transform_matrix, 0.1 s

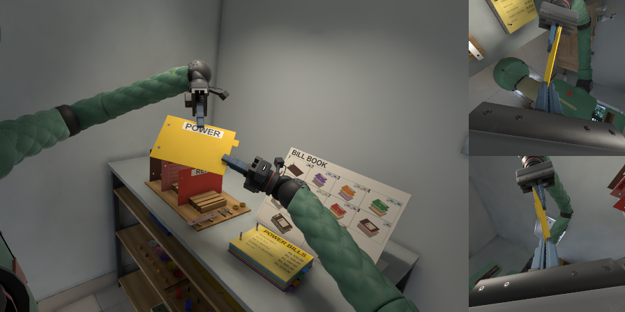R 663 107 299, -45 85 27, 42 47 -78, 1. L 657 226 368, -41 -67 -62, -41 -47 78, 1. Base. Camera 139 -436 605, 67 65 -36, 72 -68 10
right matrix: 0.791 0.415 -0.449 0.663 0.239 0.465 0.852 0.107 0.563 -0.782 0.269 0.299; gripper: 0.001
left matrix: 0.810 -0.413 -0.415 0.657 -0.580 -0.468 -0.667 0.226 0.082 0.781 -0.619 0.368; gripper: 0.001
base: 0.000 0.000 0.000

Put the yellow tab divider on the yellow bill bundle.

right matrix: 0.791 0.416 -0.448 0.663 0.238 0.465 0.853 0.107 0.563 -0.781 0.269 0.299; gripper: 0.000
left matrix: 0.805 -0.417 -0.421 0.657 -0.587 -0.464 -0.664 0.226 0.081 0.782 -0.618 0.368; gripper: 0.014
